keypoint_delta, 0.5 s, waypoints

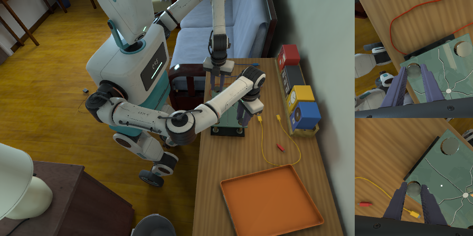R 195 753 497, 0 100 0, -38 0 92, 31. L 109 752 702, 0 100 0, 91 0 -41, 31. Base. Camera 861, -10 81 58, 99 12 0

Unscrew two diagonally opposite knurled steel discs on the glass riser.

R500498500480501480519501518 L500500500512500491488500509 B500500500
